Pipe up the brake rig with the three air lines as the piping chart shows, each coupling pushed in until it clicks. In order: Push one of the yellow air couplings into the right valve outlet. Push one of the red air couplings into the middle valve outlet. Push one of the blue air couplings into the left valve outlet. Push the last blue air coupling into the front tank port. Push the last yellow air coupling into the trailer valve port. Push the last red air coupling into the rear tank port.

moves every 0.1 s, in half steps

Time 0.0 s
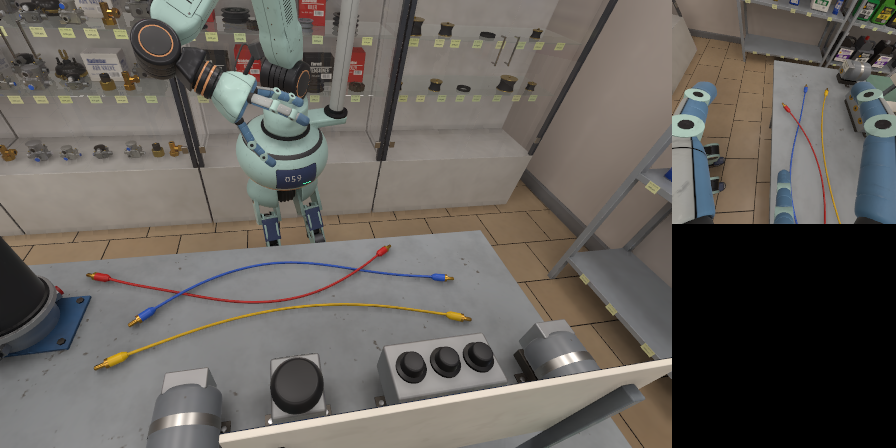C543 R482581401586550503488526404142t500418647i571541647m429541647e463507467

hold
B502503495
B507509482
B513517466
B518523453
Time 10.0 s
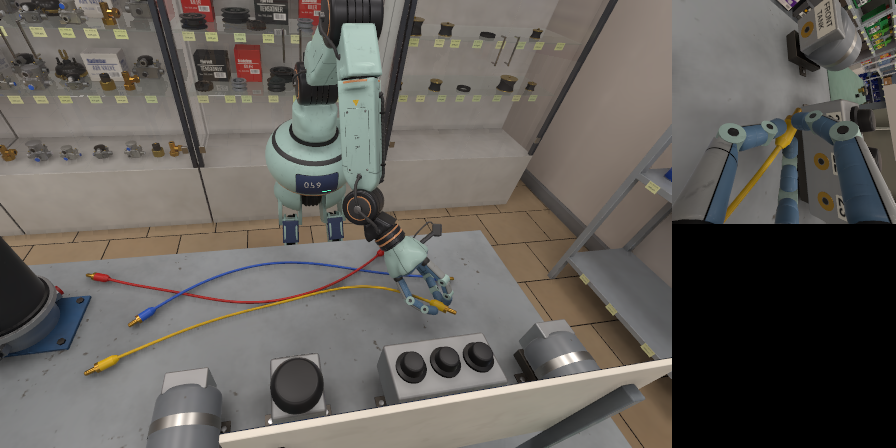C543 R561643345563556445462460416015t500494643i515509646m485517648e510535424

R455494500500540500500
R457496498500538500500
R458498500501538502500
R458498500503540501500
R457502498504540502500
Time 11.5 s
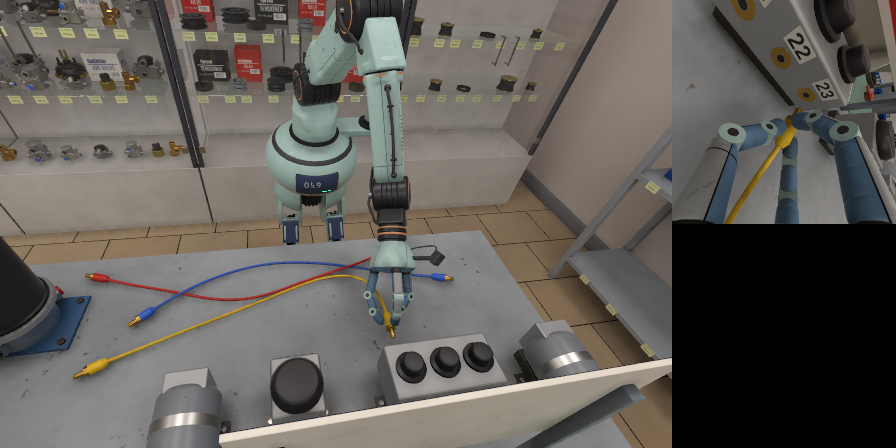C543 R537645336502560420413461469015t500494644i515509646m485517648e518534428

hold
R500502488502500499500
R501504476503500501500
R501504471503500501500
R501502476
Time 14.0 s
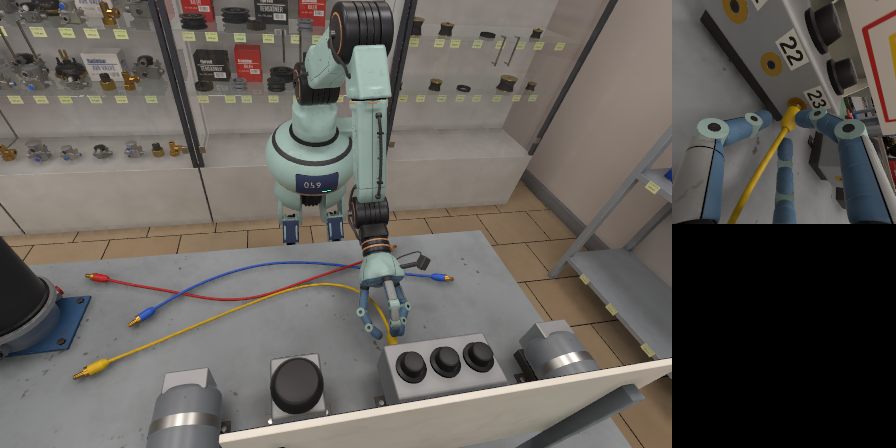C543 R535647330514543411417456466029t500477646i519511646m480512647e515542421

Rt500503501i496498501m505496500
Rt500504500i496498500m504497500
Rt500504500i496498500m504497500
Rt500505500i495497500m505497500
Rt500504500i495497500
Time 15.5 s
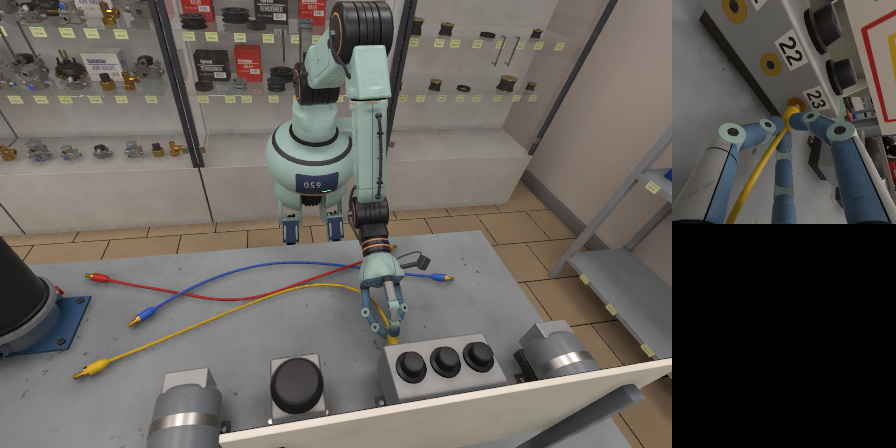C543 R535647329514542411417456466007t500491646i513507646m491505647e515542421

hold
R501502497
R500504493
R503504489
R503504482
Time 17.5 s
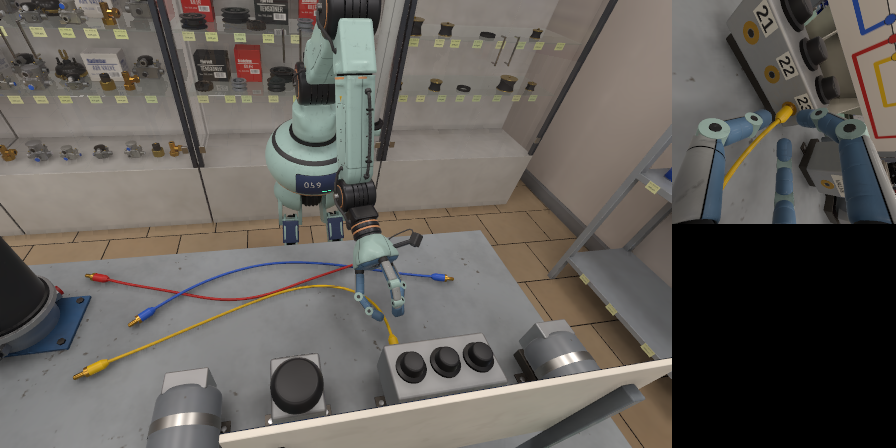C543 R535638336530545416426455449031t500477647i520512647m480512647e509533426

R496468535505464504500
R498478534507462503500
R499486536507462503500
R499490536505464504500
R500492535505464504500
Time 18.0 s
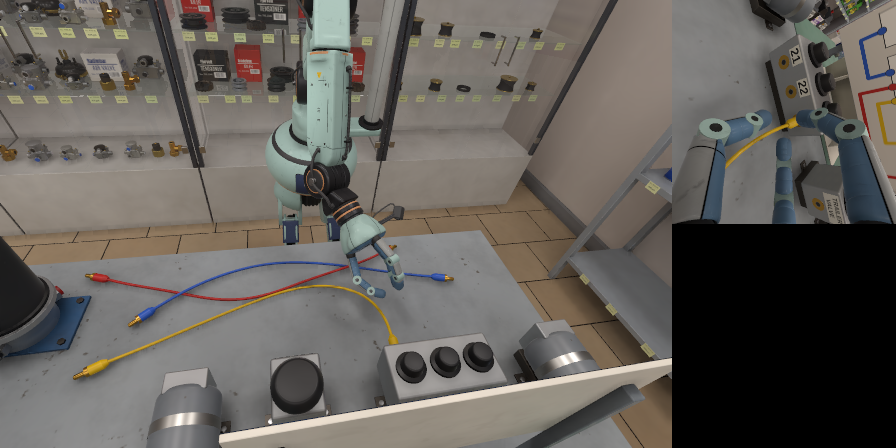C543 R535633347554550433449456426030t500477647i520512647m480511646e499526431

R501496539504462502500
R499496540504460502500
R501498539504462502500
R502498541504462502500
R501500544503462505500
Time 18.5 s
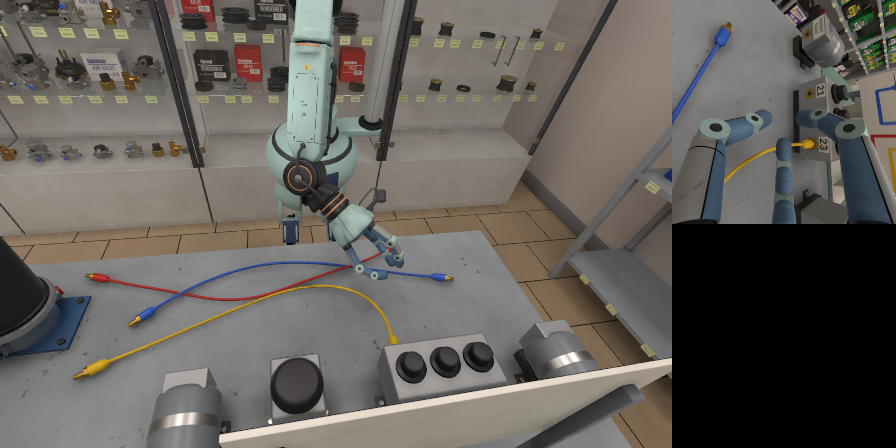C543 R536632358572554457479457412030t500477647i520512647m480511646e494525432

R500500542503462505500
R500500542504462502500
R500502542504462502500
R501504539502462503500
R504506540502462503500
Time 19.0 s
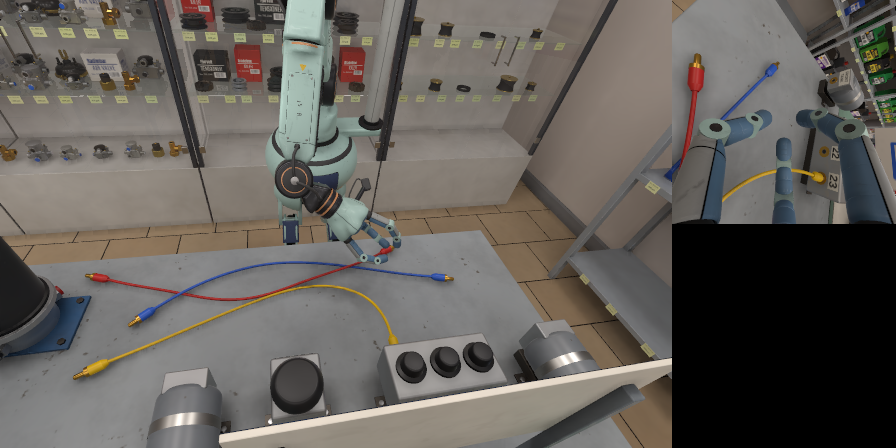C543 R536633371581557485512458410030t500477647i520512647m480511646e491526431

R504506540502464503500
R502508541502464503500
R503510538504462502500
R503514536503462501500
R502522534501462502500
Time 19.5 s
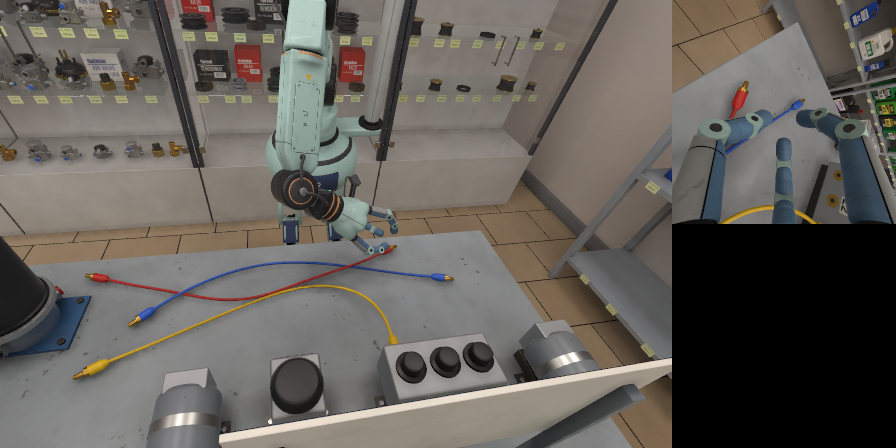C543 R537635381580559511541460418030t500477647i520512647m480511646e491530427

R503528531501464502500
R505534527501464502500
R509542525499464503500
R510546520498470501500
R511544514500474500500
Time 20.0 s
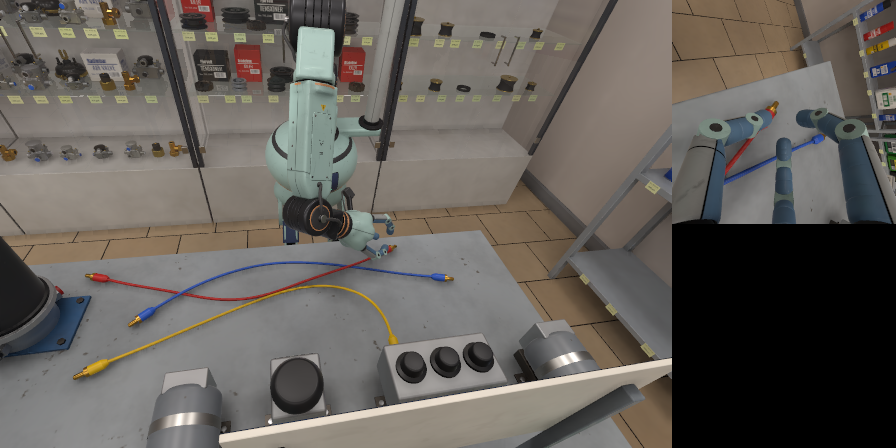C543 R538646390570560538567461437030t500477647i520512647m480511646e495539420

R510534508501482502500
R508526505501488502500
hold
hold
R500500500
hold
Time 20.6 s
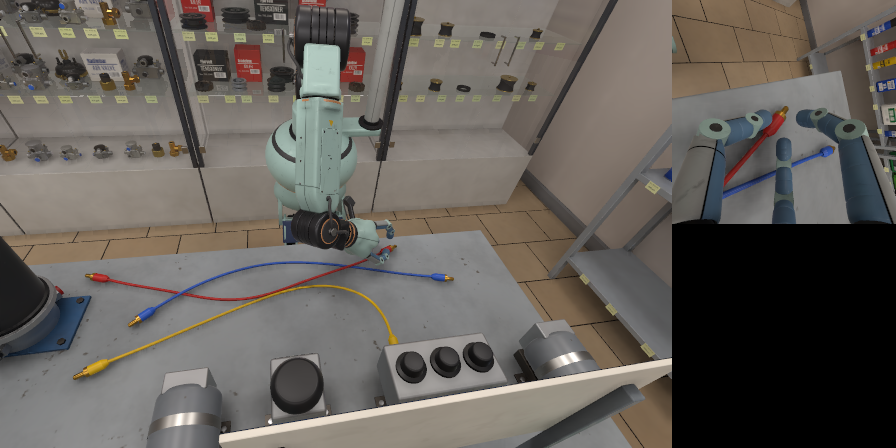C543 R540651391567560544572462442030t500477647i520512647m480511646e497544416

hold
R503504501
R507510503
R511516503
R512522504
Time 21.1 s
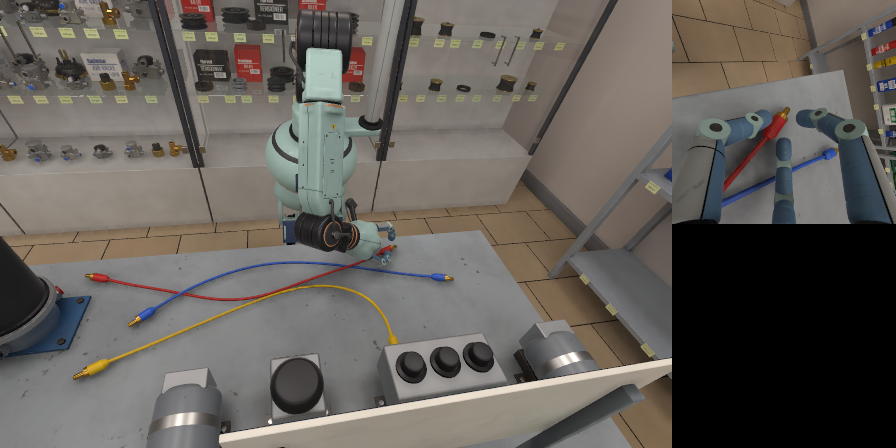C543 R541654391567560544572462442030t500477647i520512647m480511646e498546416

R509522504
R506518501497500499500
R503512501
R501508502500500500500
hold
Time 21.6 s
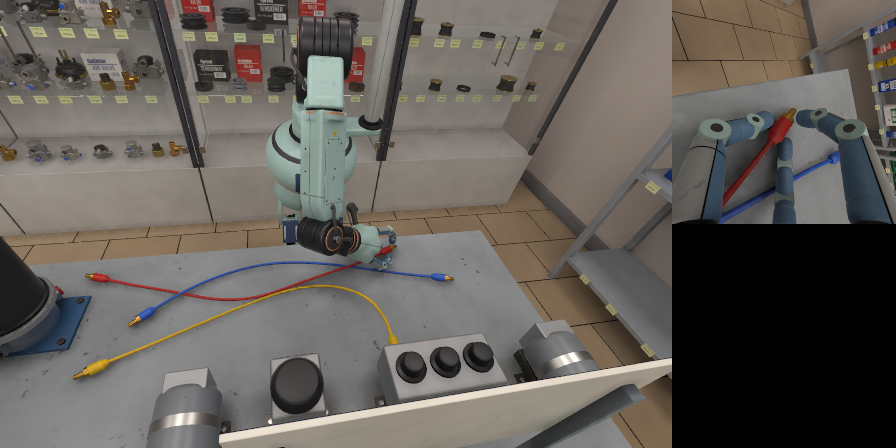C543 R542657392567560544572461443028t500479646i520512647m481512646e499548414

hold
Rt500508501i495497500m508494501
Rt500516498m511492497
Rt500514498m510493497
Rt500509498m505493497
Rt500506499m505490497
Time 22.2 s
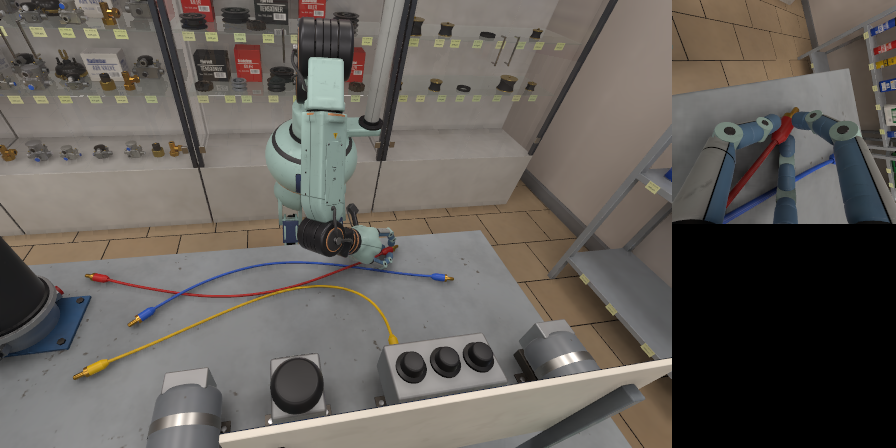C543 R542657392567560543572461443017t500488647i515509647m486513647e499548414

Rt500505499m505489496
hold
hold
hold
Rt500523486m514488493
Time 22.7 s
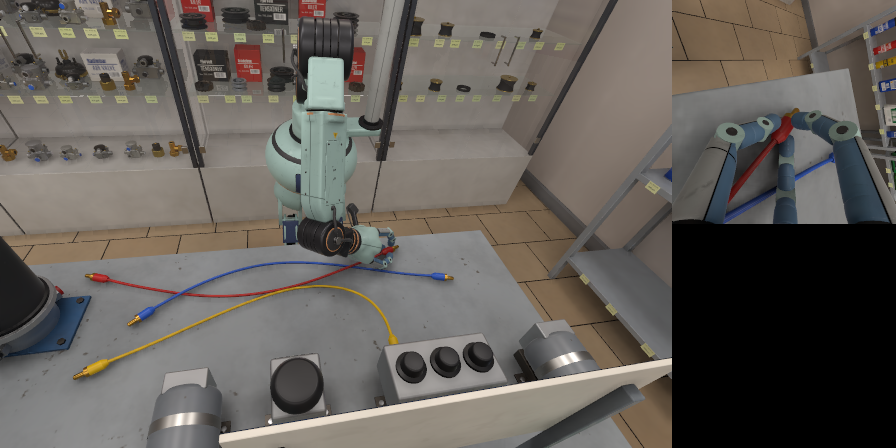C543 R542657392567560543572461443017t500487648i515509647m485512648e499548414

Rt500524485m515488492
hold
Rt500516490m515481490
Rt500511493m516478489
Rt500509494m518478488
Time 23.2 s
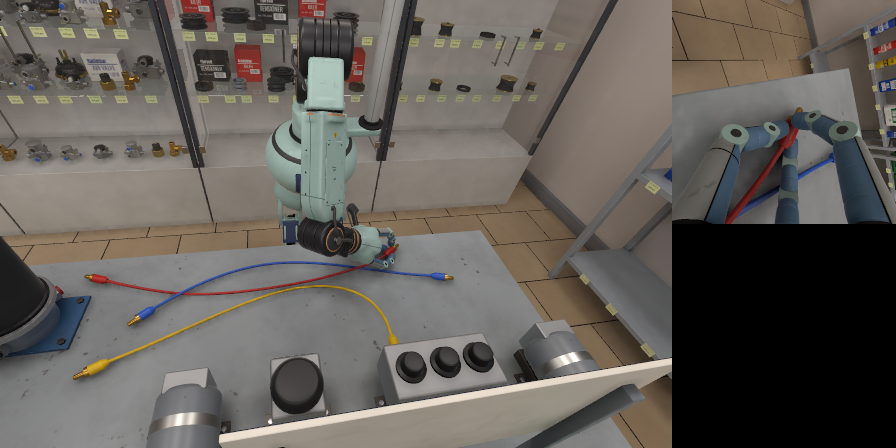C543 R542657392567560543572461443014t500497643i515509647m484518649e499548414

Rm518479488
hold
hold
R500492500500506500500
R502482499500512500500
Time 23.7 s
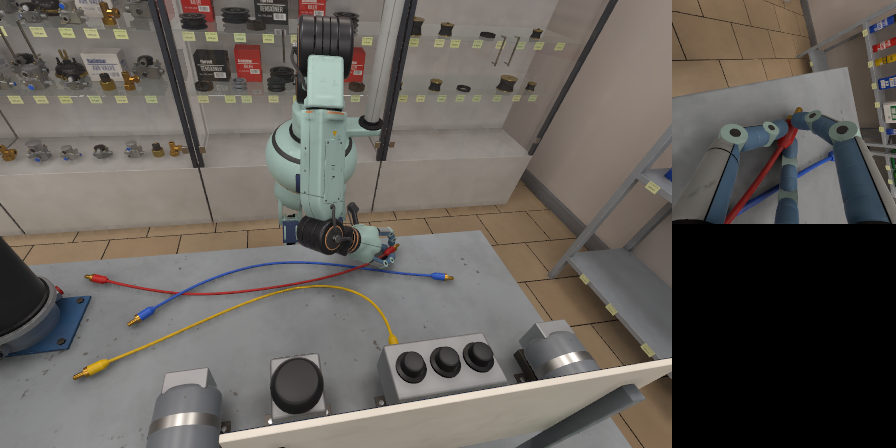C543 R543656392568560541570461440014t500496643i515509647m484518649e498547415

R501470494500520500500
R501466490502528499500
R501466483501534497500
R502472480499536498500
R502478477500536500500
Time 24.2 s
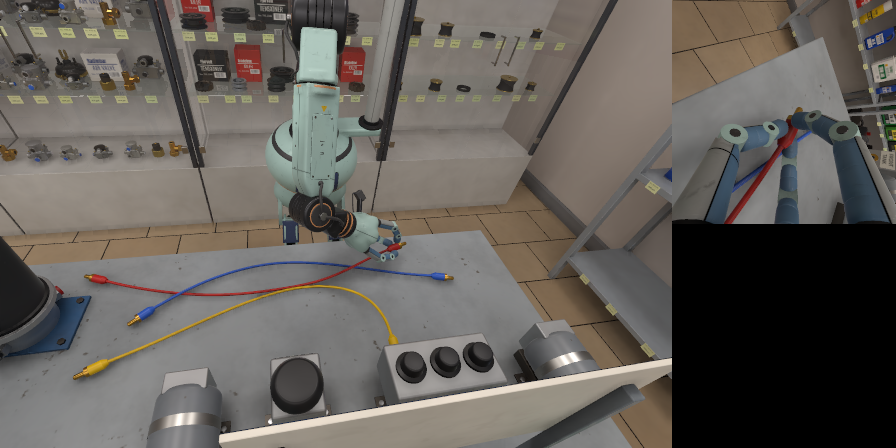C543 R543648387578560520550461423014t500496643i515509647m484518649e496538420

R505484474501536497500
R505488471501536497500
R505490471499538498500
R505490471499538498500
R505492471500538500500
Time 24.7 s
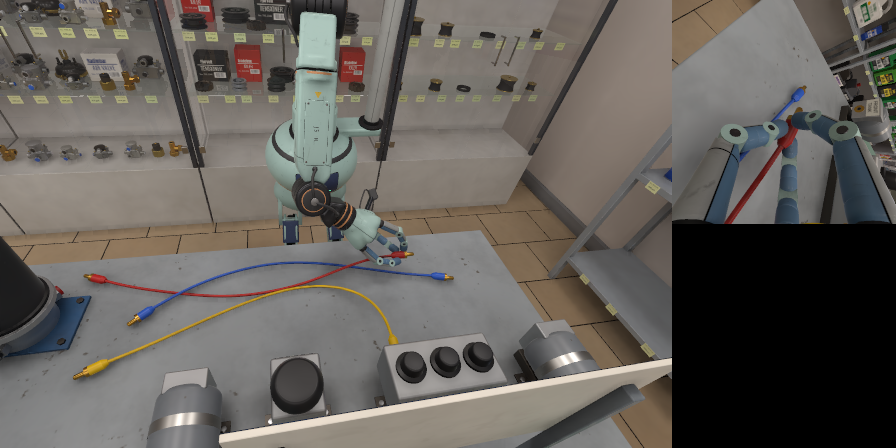C543 R545645378581558492520461410014t500496643i515509647m484518649e495533425

R505494471500538500500
R505496471499536498500
R507496470499538498500
R507496470500538500500
R507496470500538500500
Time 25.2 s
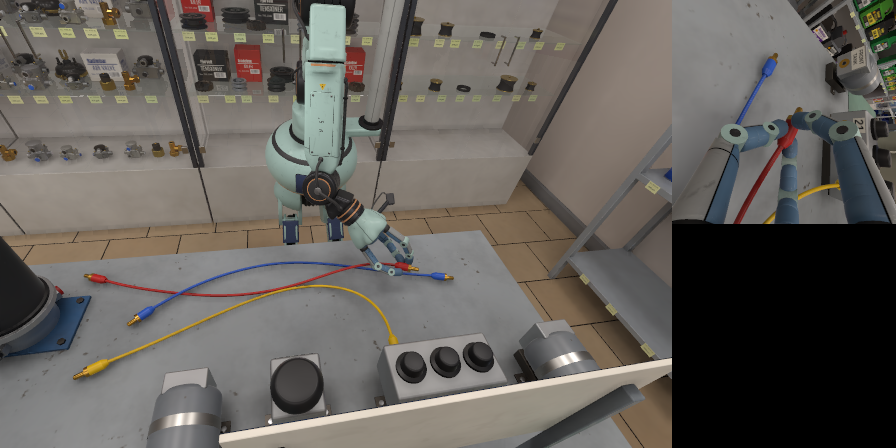C543 R546644370573558465487461409014t500496643i515509647m484518649e498529428

R507498470500538500500
R509498469500538500500
R509498469500536500500
R509498469500538500500
R509500469500538500500
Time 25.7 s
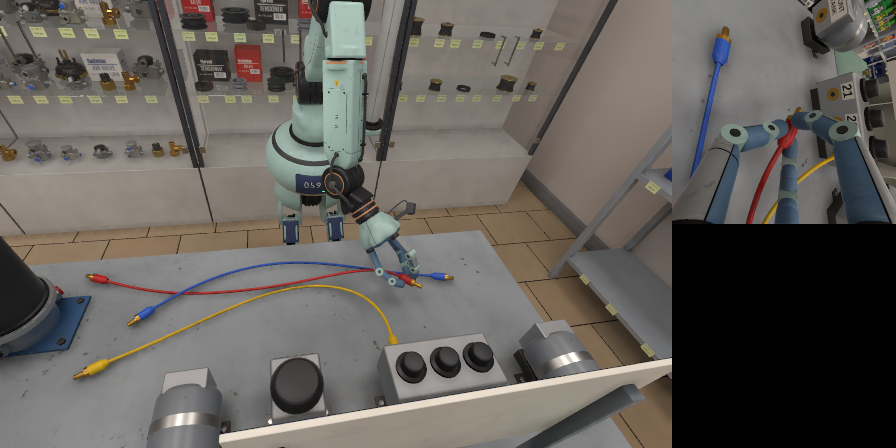C543 R548644360557558442456462419014t500496643i515509647m484518649e505527430

R509500469500538500500
R509500469498538501500
R508500467499538503500
R510502466501538502500
R508502464500538500500
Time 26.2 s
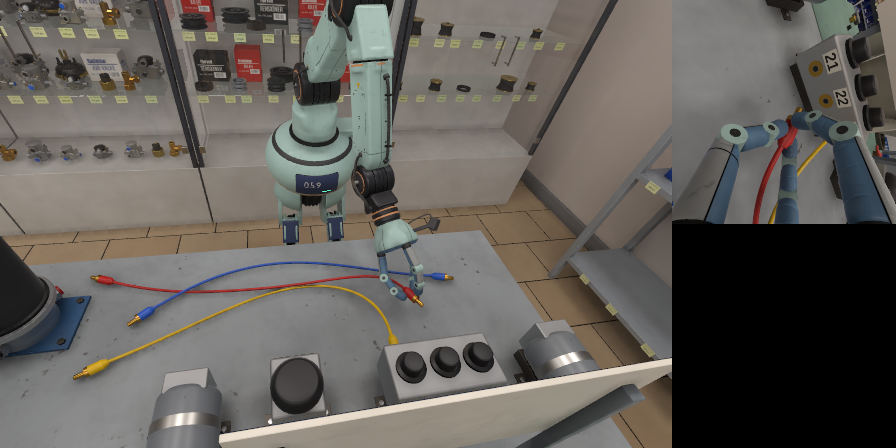C543 R550644351533559426431462439014t500496643i515509647m484518649e514528432

R509502461500540500500
R511502460501538502500
R510504459499536503500
R510506459499534503500
R509504461501530502500
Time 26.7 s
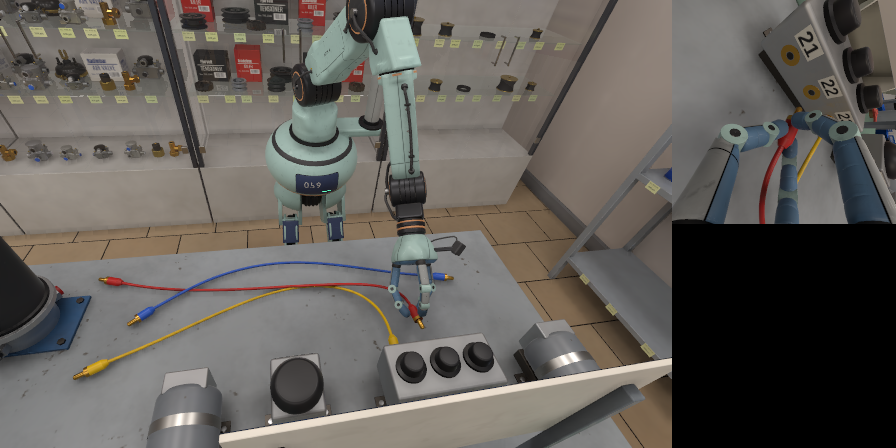C543 R552646340507560420415462464014t500496643i515509647m484518649e523534430

R505502471500522500500
R505502481500514500500
R503500489
hold
R500500500498500501500
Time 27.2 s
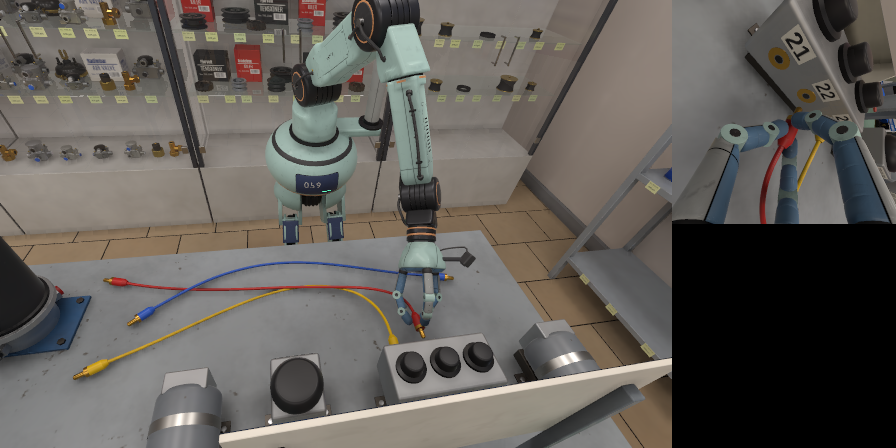C543 R552646337500560420412462471014t500496643i515509647m484518649e526537429

hold
hold
R502500492500502500500
R502500485502504499500
R502500480
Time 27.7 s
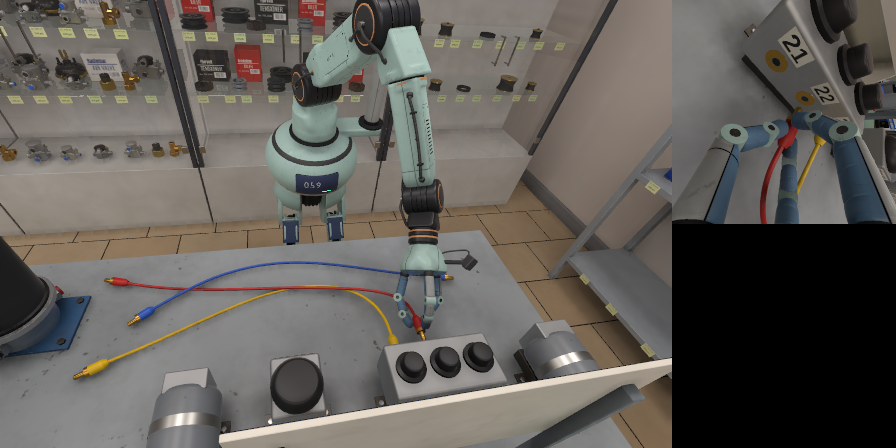C543 R553646334499561420412462472014t500496643i515509647m484518649e527538429

R502500477501502502500
R502500480
R503498482
R503498482
R504500483
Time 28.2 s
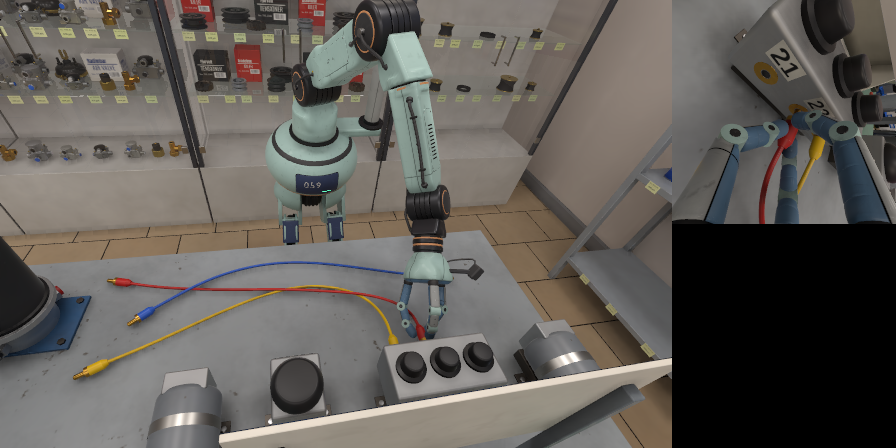C543 R553646329498561421412461473014t500497643i515509647m484518649e527541427

R504500483
R504498479
hold
R502500492m520481488
R502500492t500508495
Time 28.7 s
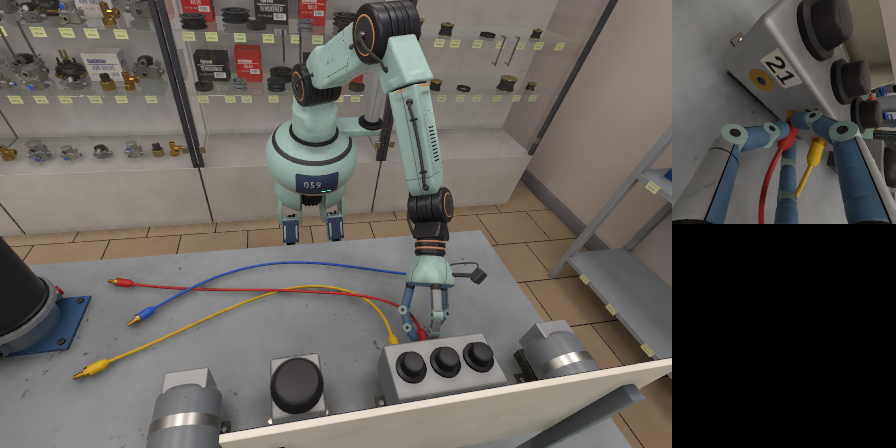C543 R554646327498561421412461473014t500498642i515509647m482517649e527542426

Rt500508496
Rt500506497m517486491
R501500497t500502499m506495498
R500500500t500499500i501501500m499500500
R497502502493494500500t500497500i503502500m497501500
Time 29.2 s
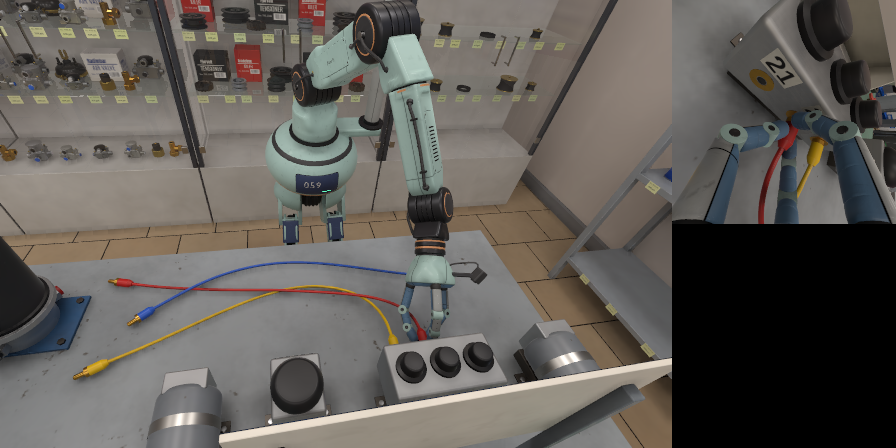C543 R554646327498560420412461473016t500497642i516509647m480519650e527542426

R493504507483486499500t500495500i505503500m496502499
R490506514480482498500t500485503i504502500m497498498
R489506516480482498500t500482504i502501500m500495498
R487506517480482498500t500484504m502493498
R487506517482482497500t500493502
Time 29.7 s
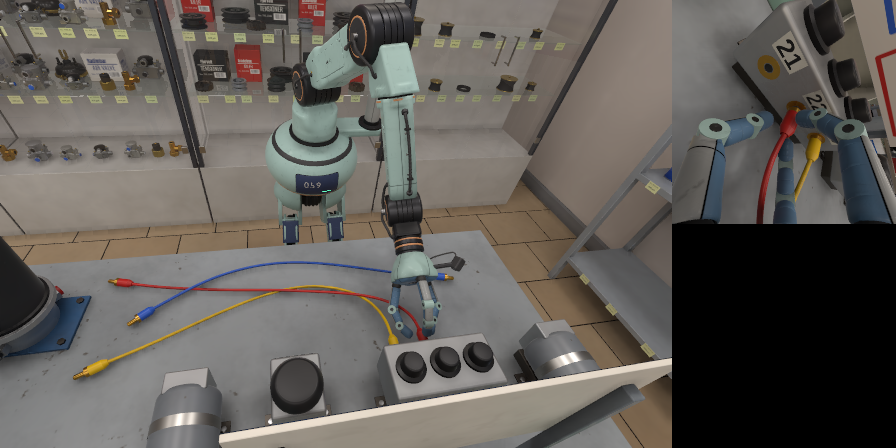C543 R551647331512545412416457467031t500477646i519511647m479514648e524542424

R493504511t500499501m502496499
hold
hold
hold
Rt500505500i495497500m505497500
hold
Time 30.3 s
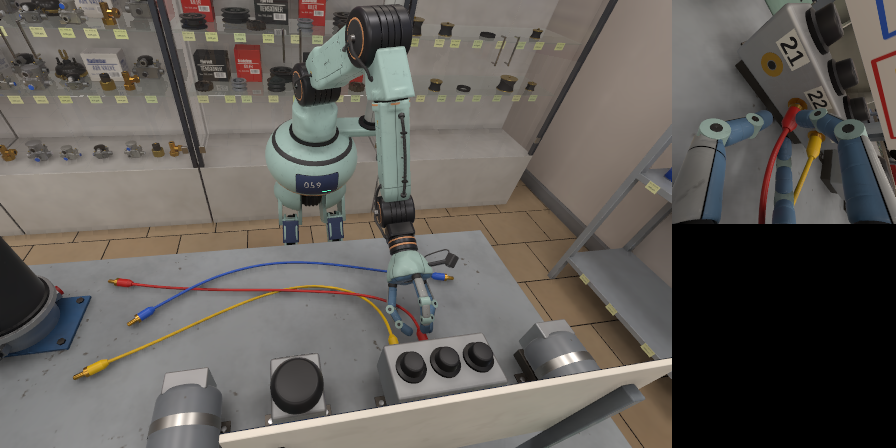C543 R550647332515543411417456465028t500478647i519511647m481511647e523543423

Rt500505500m505497500
Rt500505500i495497499m505497499
Rt500505500i499499499m505497499
Rt500505500m505497500
Rt500505500m504498500
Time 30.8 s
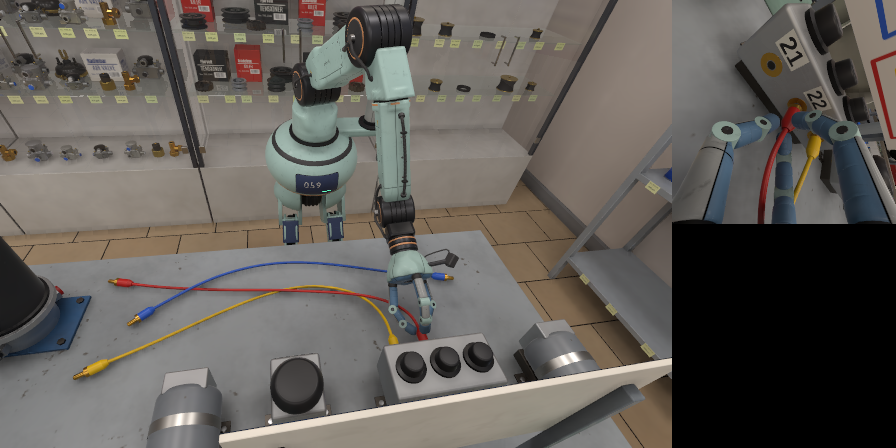C543 R550647332515543411417456465014t500487647i516509647m488507647e523543423

Rt500505500m500501500
Rt500505500
R501500497t500505500i499500500
Rt500501499i498499499m502498499
Rt500511494i485491492m516490491
Rt500521485i472484480m528483479
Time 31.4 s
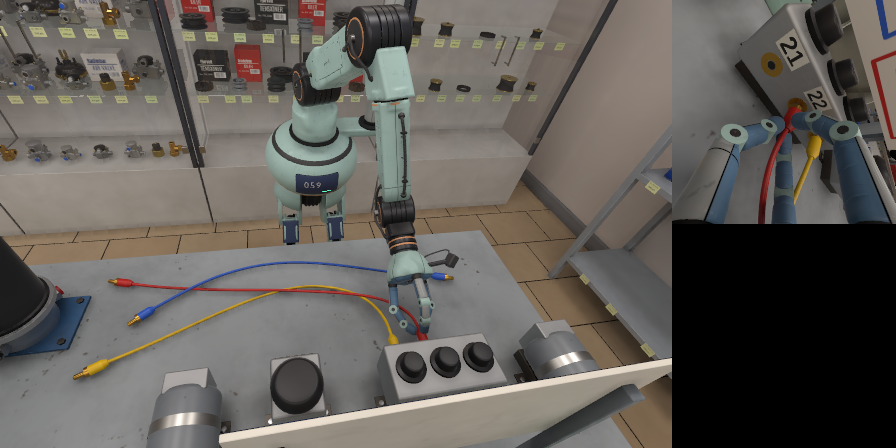C543 R550647332515543411417456465008t500492646i515508646m489506646e523543423

Rt500528479i465480470m535480468
hold
Ri466480471m534481469
R501504497500500500500
R501504494
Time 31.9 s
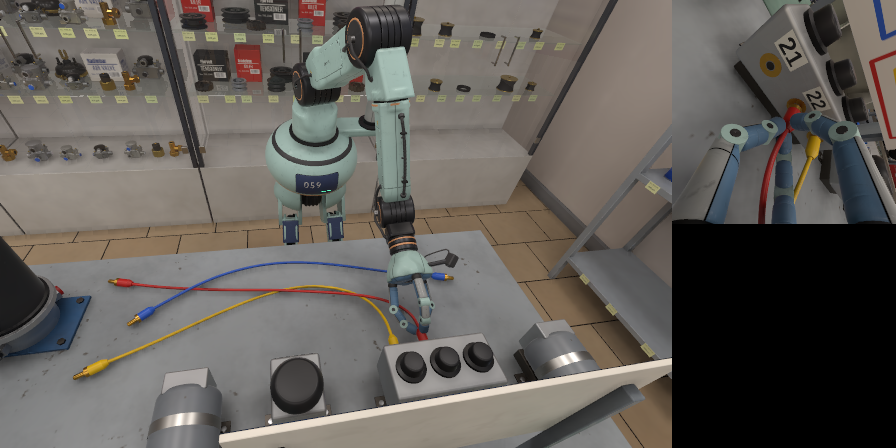C543 R550647332515542410417456466007t500493645i514508646m490506646e523543423

R503502489
R503502482
R504502476
R504504472
R504504469
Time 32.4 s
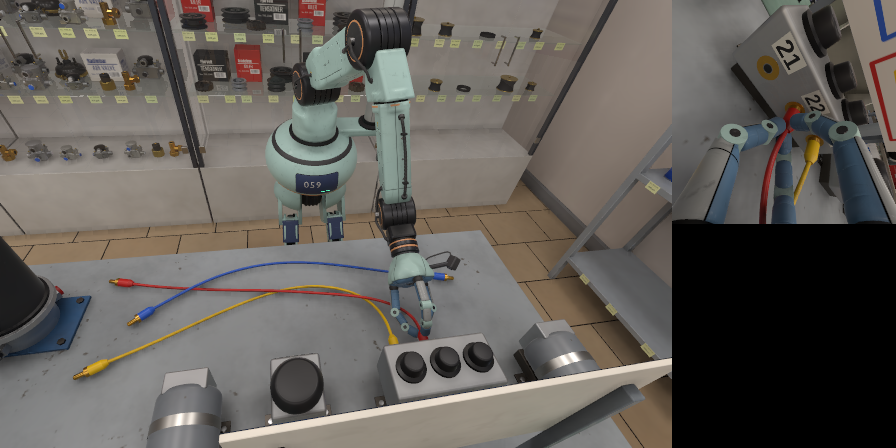C543 R551647330515542410417456466007t500493645i514508645m490505645e523544423

R503504475
hold
hold
R501504490t500523483i469482476m531483474
R499504503t500509493i482490489m517491488
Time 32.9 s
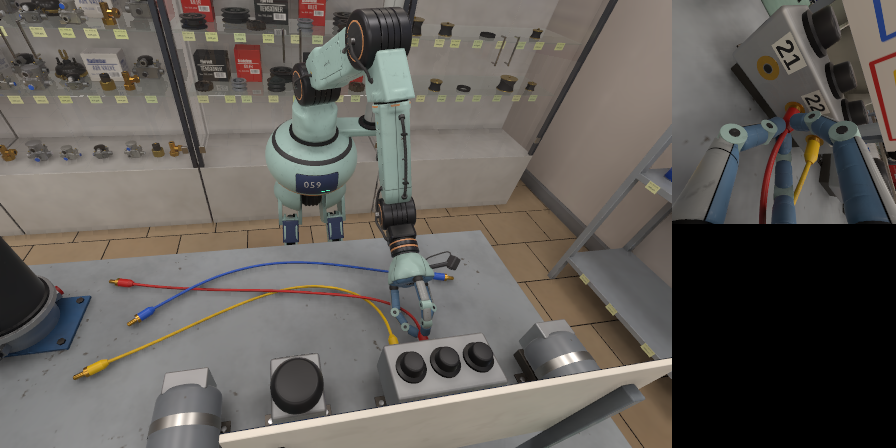C543 R551647330515542410417456466007t500493645i514508646m490505645e523544423

R498504508t500491500i499499499m498502499
R498500513503498501500t500485501i506504501m490506501
R496488521503494501500t500484502i506505501m489508502
R497470525503488501500t500489502i507505501m490507502
R502458534504478502500t500497501i503502501m496503501
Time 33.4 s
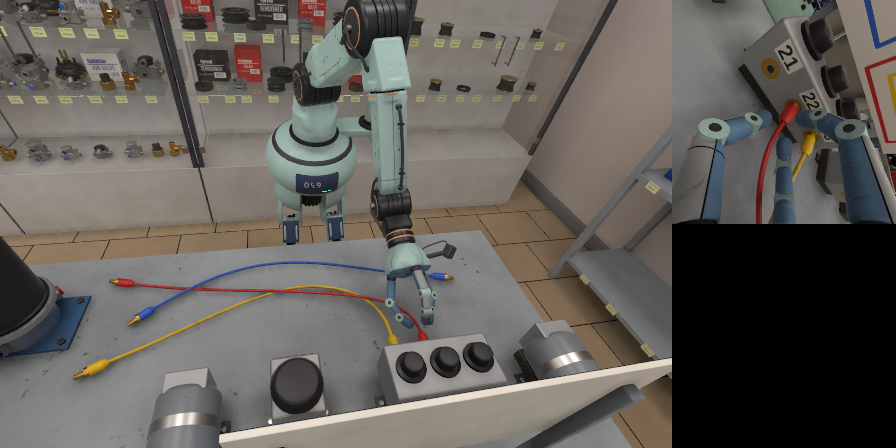C543 R551643335521543412420456460031t500476647i520512647m480512647e521540425

R506454543507470503500m499500500
R507462545509464504500t500501500i499499500m501499500
R511472545509462504500
R515482543508462505500
R518488541508462505500
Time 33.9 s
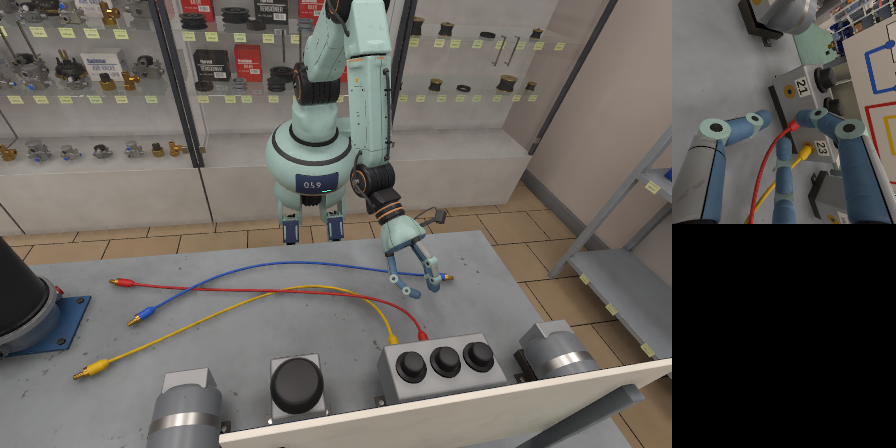C543 R554635348545550426439457433030t500477647i520511647m480512647e512527432

R517492539508462505500
R517496539508462505500
R518500541507460503500
R518506541507460503500
R518510541507462503500
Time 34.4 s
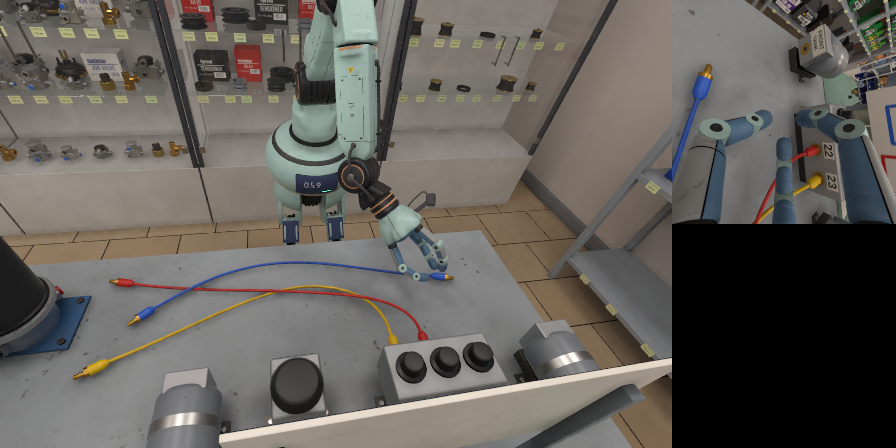C543 R559634359565556449468459414030t500477647i520511647m480511647e508525434

R518514541504462502500
R518520541501460502500
R520524540503460501500
R520530537503462501500
R522536531501464502500
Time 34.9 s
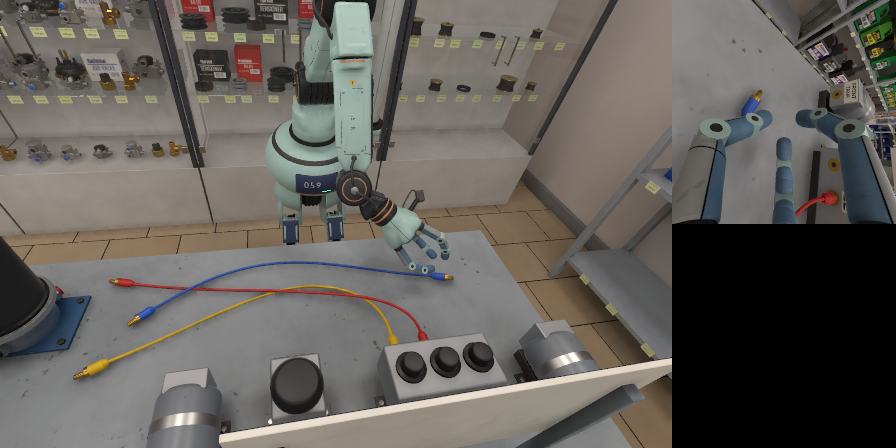C543 R565641371578558476501460408030t500477647i520511647m480511647e507529429

R522544524501466502500
R519546516501472502500
R515540509501480502500
R510528505500488500500
R506514501
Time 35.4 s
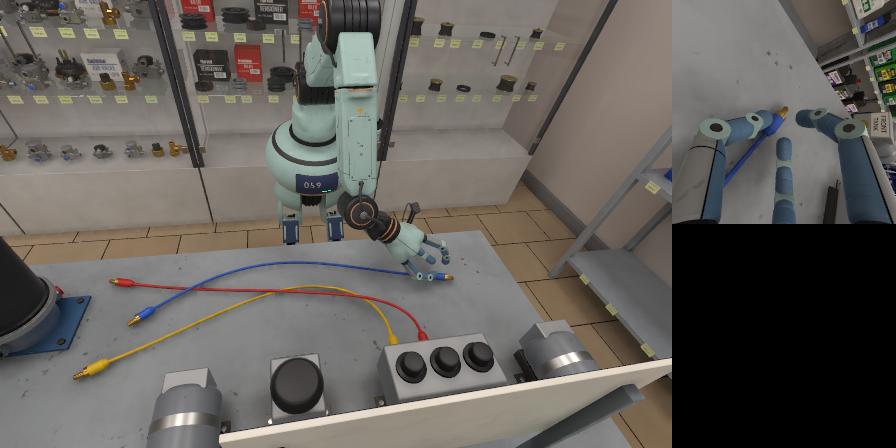C543 R569651375581558492519461410030t500477647i520511647m480511647e509538422

hold
hold
hold
R503504498
R509508495501500502500
R512516493
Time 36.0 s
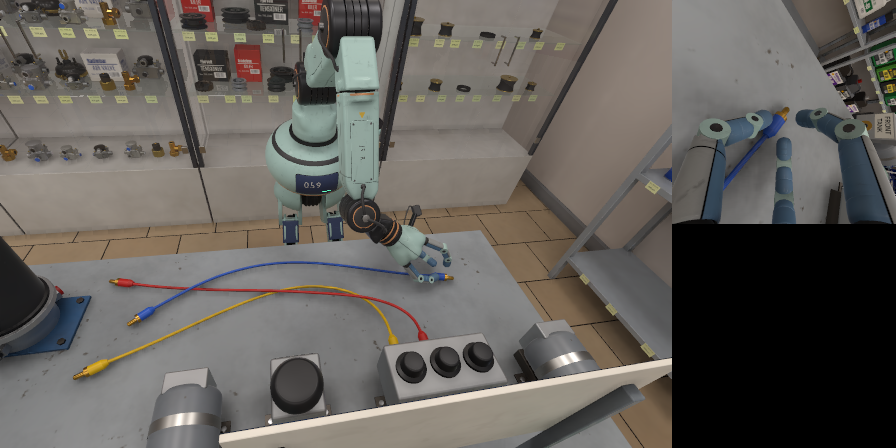C543 R570652374580559492519461410030t500477647i520511647m480511647e510540421

R512522493
R509522495
R507518496
R504514500
R503508501
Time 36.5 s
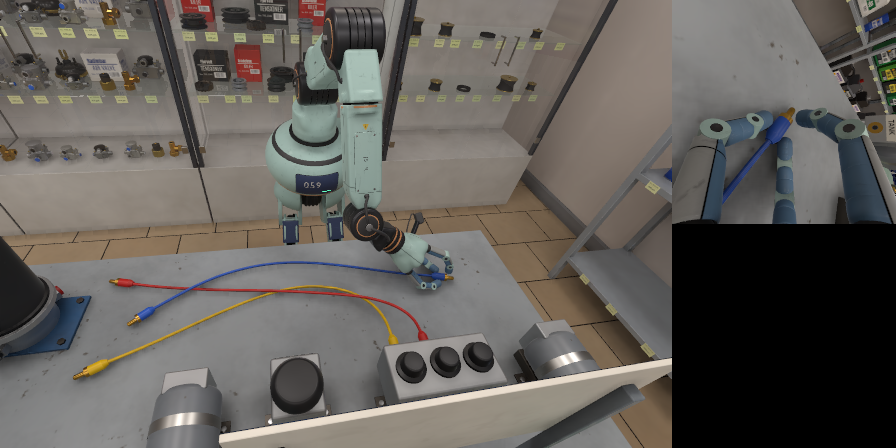C543 R573657373580559492519461410028t500478646i520511647m481512647e512544419

hold
R502506499
Rt500498501m498498500
Rt500497501
Rt500508501i495497500m508493500
Rt500516498m511492497
hold
Rt500508498m506493497
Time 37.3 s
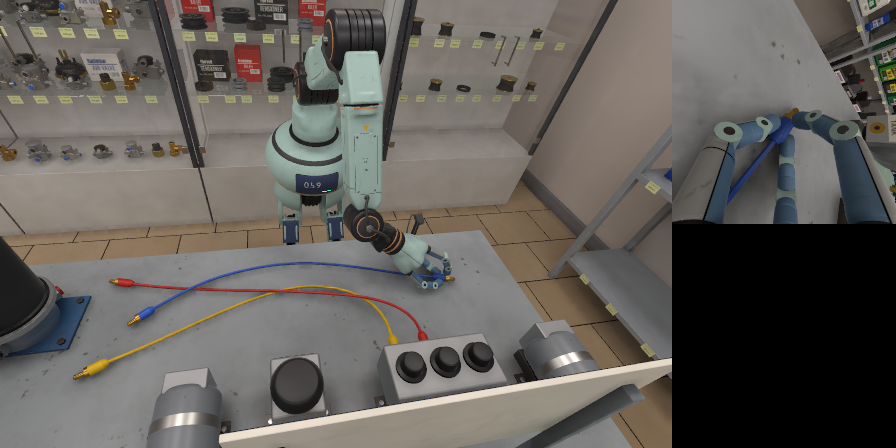C543 R573658373580559492519461410017t500487647i515509647m486513647e512544418

Rt500505499m506490496
Rm506489496
hold
Rm507490496
R500502500t499504498
hold
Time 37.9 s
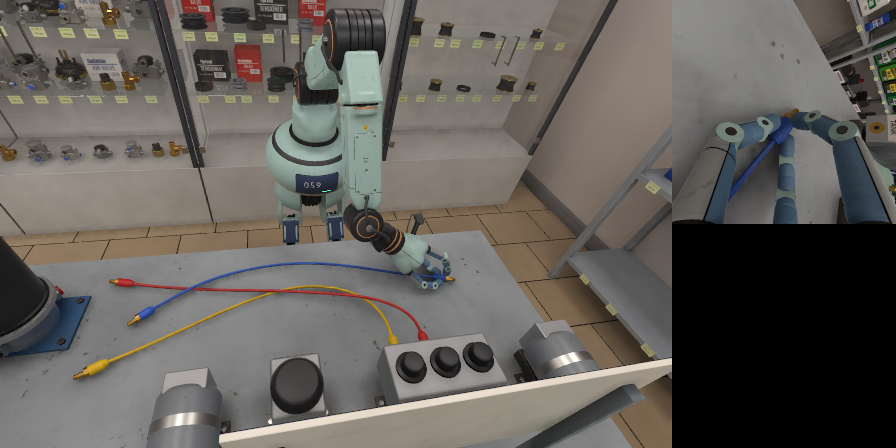C543 R573657373580559492519461410017t500487648i515509647m486512648e512544418

hold
Rt500523486m514488492
Rt500525485m515487491
hold
Rt500517490m514481490
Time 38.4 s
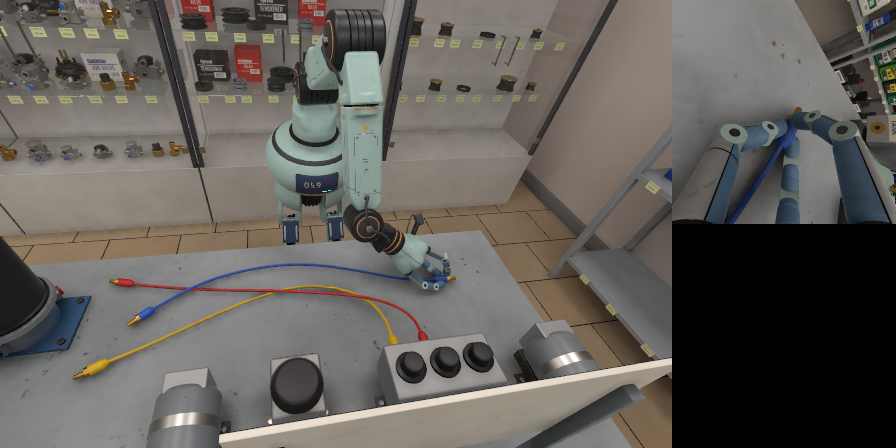C543 R573658373580559492519461410014t500496643i515509647m486519648e512545418

Rt500513492m515477489
Rt500511493m516477488
hold
hold
hold
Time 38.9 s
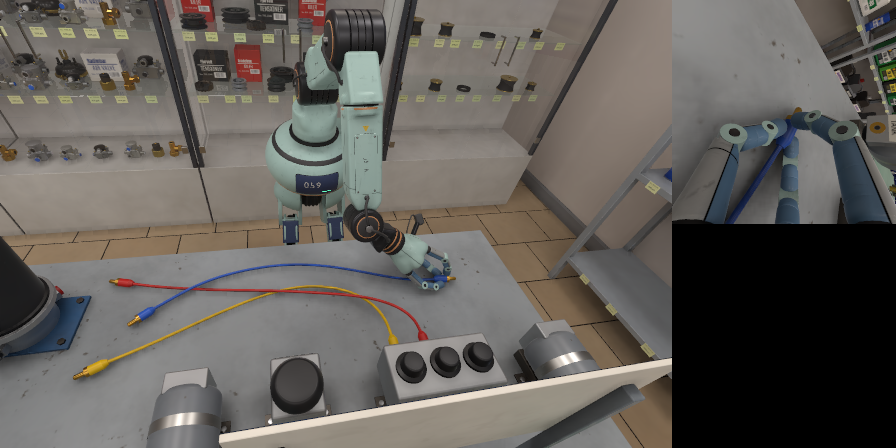C543 R573658373580559492519461410014t500495644i515509647m486518648e512545418

R500486500500506500500
R499472498500512500500
R498462497499520498500
R496458490499528498500
R496464486499534498500
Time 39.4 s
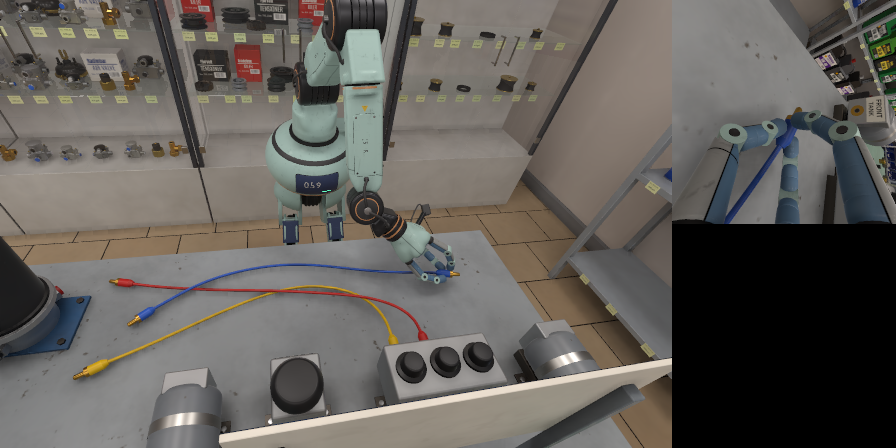C543 R572649371578558477502461408014t500495644i515509647m486518648e512537424

R496470482499536498500
R494480478499538498500
R494484475499538498500
R494488475499538498500
R494492475499538498500
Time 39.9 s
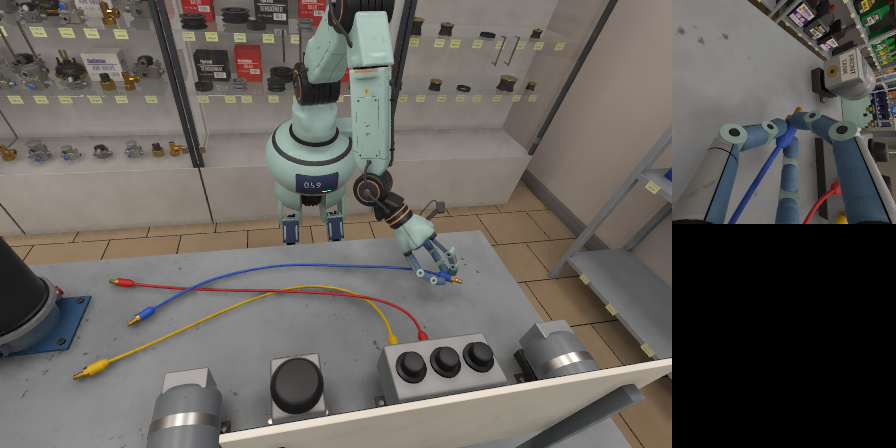C543 R570644364566557451470461413014t500495644i515509647m486518648e514531430

R494494475500538500500
R493494474500540500500
R494496475500540500500
R496498474500538500500
R496498474501538502500
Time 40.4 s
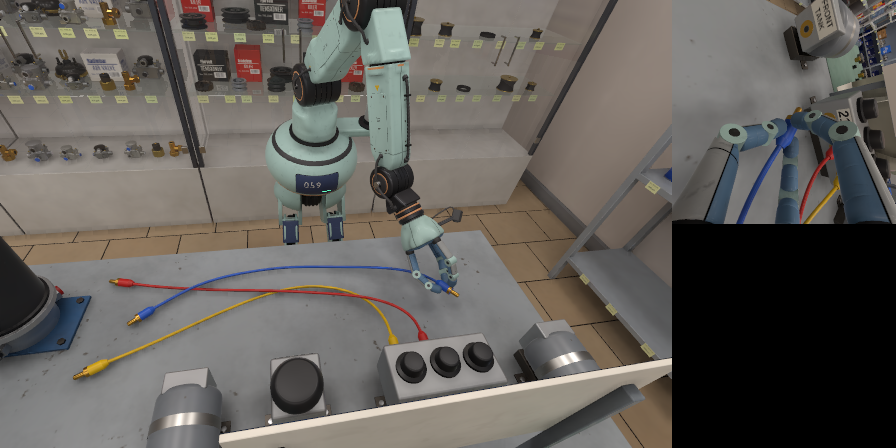C543 R568643356545557431441461429014t500495644i515508647m486518648e520530433

R494500475501538502500
R495502473501540502500
R496504470502540503500
R498504466504540502500
R500504462504538502500
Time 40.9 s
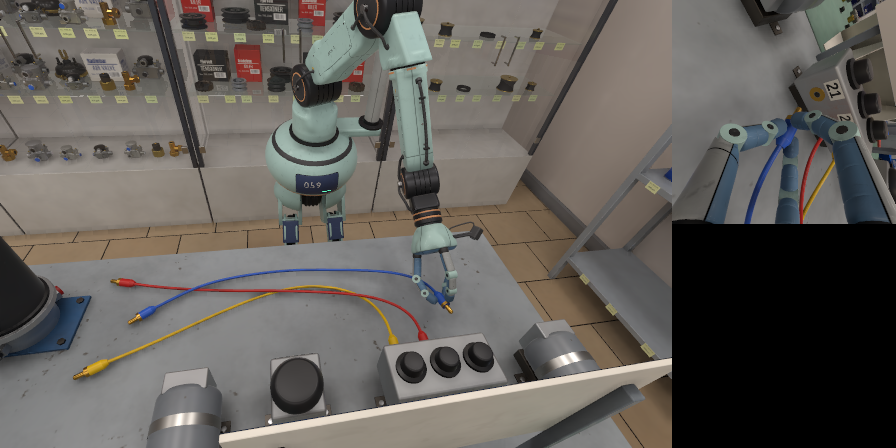C543 R566644348517560422420462453014t500495644i515508647m486518648e527532434

R501506460502532503500
R503506458501528502500
R504506465501522502500
R503504475500514500500
R502502487500506500500
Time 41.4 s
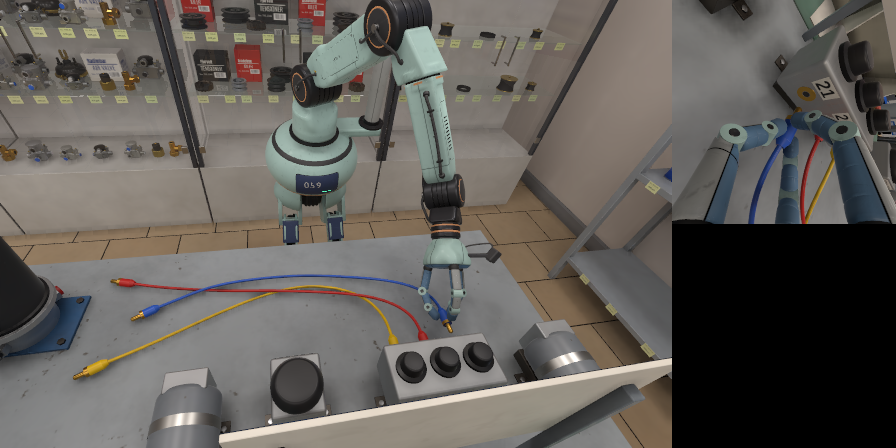C543 R566646339501561421413462469014t500495644i515508647m486518648e533539431

hold
hold
R502500492
R504502483503502501500
R504502479
